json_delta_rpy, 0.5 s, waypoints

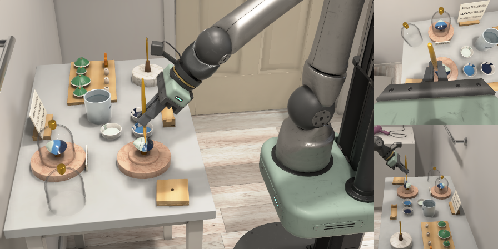R 467 93 139, 67 -1 -74, -3 -100 -1, 8. Camera 514 1023 777, -12 -81 -58, -99 14 1

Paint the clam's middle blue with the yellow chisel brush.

{"arm": {"position": {"x": -2.1, "y": -19.3, "z": 3.0}, "rotation": {"roll": -0.4, "pitch": 0.1, "yaw": -0.1}, "grip": 0.00}}
